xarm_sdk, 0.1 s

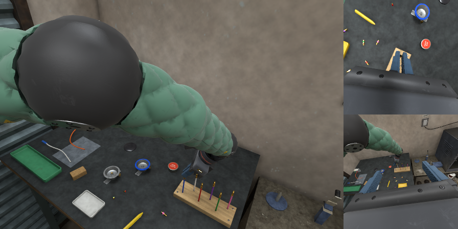R 635 -122 560, 53 78 -34, 83 -55 5, 110. L 790 339 141, -45 21 -87, 42 91 0, 7. Camera 648 -154 727, 12 83 -54, 99 -11 6
right.set_servo_cartesian([634.9, -121.7, 560.5, 172.0, -69.9, 64.2])
right.set_gripper_position(850)
left.set_servo_cartesian([789.6, 338.5, 141.1, -179.7, -29.9, 154.8])
left.set_gripper_position(52)

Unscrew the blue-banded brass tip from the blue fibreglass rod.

right.set_servo_cartesian([636.1, -121.2, 559.9, 172.3, -69.9, 64.0])
left.set_servo_cartesian([790.2, 338.6, 141.0, -179.8, -30.0, 155.3])
left.set_gripper_position(0)
